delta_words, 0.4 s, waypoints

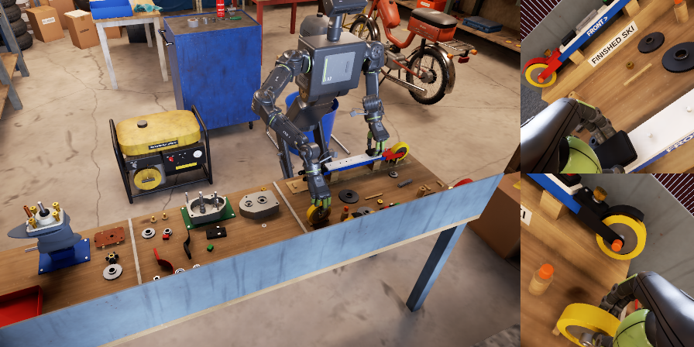R 250 1000 1019, 0 100 0, 37 0 -93, 19, tips 15 29 124, 24 63 125, 6 63 125, -9 40 60, -21 39 54. L 538 983 1369, 1 100 0, -37 0 93, 33, tips 15 -22 124, 24 -70 125, 6 -70 125, -10 -43 56, -22 -41 51. Base. Camera 1089, 1 64 77, 100 -1 0

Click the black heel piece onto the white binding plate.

R up 14 away 1 close 15t502521493i498491497m499489495r500500497l500501498 L right 0 close 15t502480495i499510498m500510497r500500500l500500500 B500500500
